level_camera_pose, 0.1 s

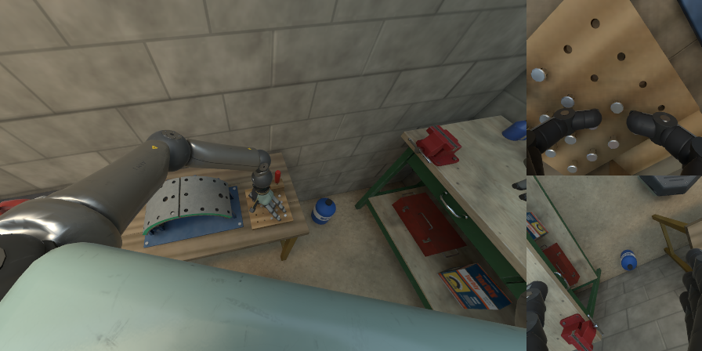R 536 292 142, 0 100 0, -98 0 17, 126, tips 0 -75 145, 23 74 147, 0 74 147, -23 74 147. L -6 813 379, 0 100 -1, -86 0 52, 21, tips 0 20 129, 23 -100 131, 0 -18 131, -23 -102 129. Base. Head 10 56. Camera 1651, 0 83 56, 100 0 0
R634573285500600500402500517126t500500500i500500500m500500500r500500500 L498703345500600499414500552021t500500500i500500500m500500500r500500500 B500500500 E500500

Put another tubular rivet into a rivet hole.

L498705345500600500414500552021i500497497r500501500 E499500
